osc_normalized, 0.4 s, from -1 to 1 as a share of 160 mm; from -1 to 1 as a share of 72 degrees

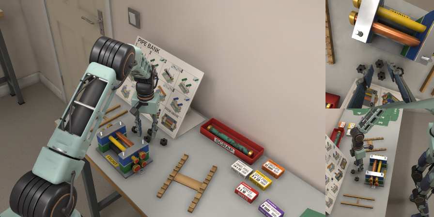R 564 205 54, 0 0 -100, -48 88 1, 45. Base. Camera -140 -493 974, 59 51 -63, 66 -75 0

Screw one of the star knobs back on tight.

[-0.002, -0.007, -0.125, 0.000, 0.000, 0.000, 0.35, 0.000, 0.000, 0.000]
